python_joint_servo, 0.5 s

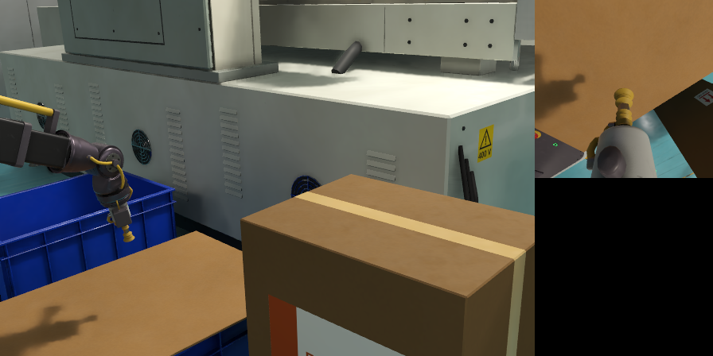R joints -9 66 69 69 0 -54 120, 647 90 469, 20 3 -98, 92 -36 18, 40. Torso joints 408. Camera 81 -1019 988, 63 71 -31, 74 -67 -5
arm.servo_j([-0.152, 1.154, 0.069, 0.069, -0.007, -0.949, 2.093])
arm.gripper.move(0.040)
torso.move(0.408)

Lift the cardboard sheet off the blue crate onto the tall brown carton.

arm.servo_j([-0.179, 1.063, 0.109, 0.109, -0.004, -1.059, 2.118])
